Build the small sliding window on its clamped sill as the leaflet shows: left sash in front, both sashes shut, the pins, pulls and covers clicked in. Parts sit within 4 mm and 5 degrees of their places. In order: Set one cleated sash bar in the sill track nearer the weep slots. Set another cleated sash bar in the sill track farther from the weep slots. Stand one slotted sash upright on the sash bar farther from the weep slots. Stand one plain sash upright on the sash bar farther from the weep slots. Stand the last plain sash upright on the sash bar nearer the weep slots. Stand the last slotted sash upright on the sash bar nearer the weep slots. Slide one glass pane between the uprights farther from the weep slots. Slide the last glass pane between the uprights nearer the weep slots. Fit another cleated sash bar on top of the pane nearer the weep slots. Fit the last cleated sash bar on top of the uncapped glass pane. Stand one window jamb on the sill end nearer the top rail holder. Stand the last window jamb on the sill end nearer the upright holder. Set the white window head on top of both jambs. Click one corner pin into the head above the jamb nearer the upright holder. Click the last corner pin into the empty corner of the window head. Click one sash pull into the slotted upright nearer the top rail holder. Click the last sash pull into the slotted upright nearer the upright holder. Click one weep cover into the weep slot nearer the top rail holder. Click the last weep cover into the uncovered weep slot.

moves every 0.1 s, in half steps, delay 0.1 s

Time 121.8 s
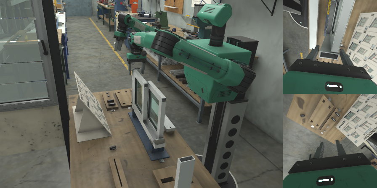C526 R457600626477597493463484408040e527584693 L492619568500600500405500468072e526552481

L508452486e511478490
L512470468e509486471
L523486436e513490441
L531490411e522490417
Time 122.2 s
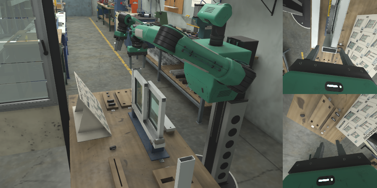C526 R457600626477597493463484408040e527583693 L494609565499600500405500469072e528547478

L537492396e528492402
L540494393e532496401
L540496393e538500400
L540498395e544504404
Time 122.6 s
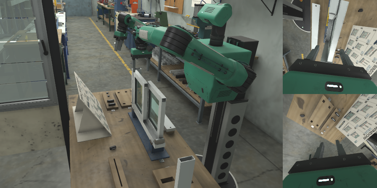C526 R457600625477597493463484408040e527583693 L500608545499600501405499468072e534545457

L540500395e547508405
L540500393e553512406
L538500392e559514408
L538502392e562518411
